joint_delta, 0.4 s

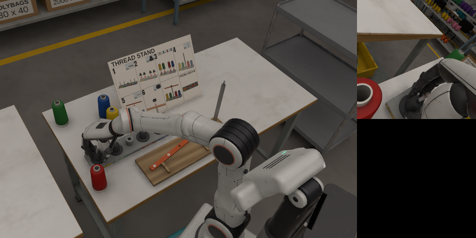R joints 3 3 120 18 26 -39, 614 29 801, 0 3 -100, 99 17 1, 27, tips 22 43 177, 34 92 178, 9 90 178, -14 61 79, -31 60 72. Torso joints 312. Base. Camera -16 523 1890, 34 -58 -74, -81 -58 8

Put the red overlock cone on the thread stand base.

R499464459416584546540t499478500i499521499m500522500r500496509l501497509 B500500500
